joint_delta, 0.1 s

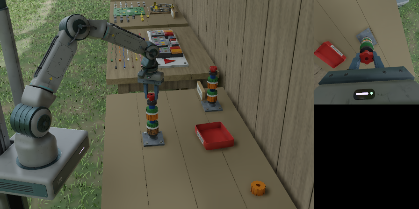R joints -76 41 -31 86 23 59 136, 382 476 237, 0 1 -100, -99 11 0, 37. Torso joints 594. Base. Camera 787 -1048 1006, -21 86 -46, 97 23 -3

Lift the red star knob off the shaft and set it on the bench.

R500500500499500500500490 B500500500
